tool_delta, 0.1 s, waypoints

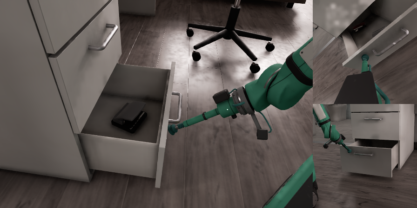R 60 468 398, -76 65 10, 43 38 82, 40. Camera 676, 3 67 74, 100 -5 0

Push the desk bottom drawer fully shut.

R554469572500500500500
